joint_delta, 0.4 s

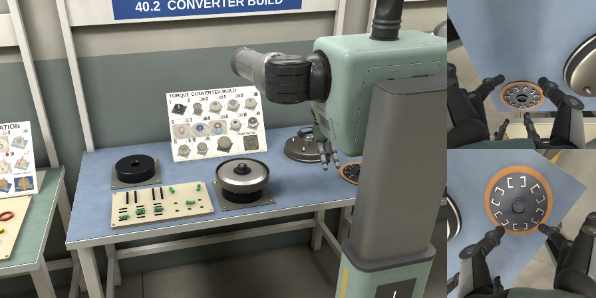R joints 96 42 -126 126 -65 -16 -40, 378 -224 87, 2 -6 -100, -86 -50 1, 59, tips 0 -39 145, 23 103 129, 0 37 147, -23 102 129. L joints 84 7 -107 100 -66 -7 -7, 408 -66 88, -3 -13 -99, 99 -15 -1, 59, tips 0 39 145, 23 -102 129, 0 -37 146, -23 -101 131. Torso joints 843. Base. Camera -803 591 827, 86 -19 -47, -22 -97 -2

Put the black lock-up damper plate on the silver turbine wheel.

R443650533443522508463501t500500500i500500500m500500500r500500501 L469381482386484488566499t500499501i500500500m500500500r500497497 T502 B500500500
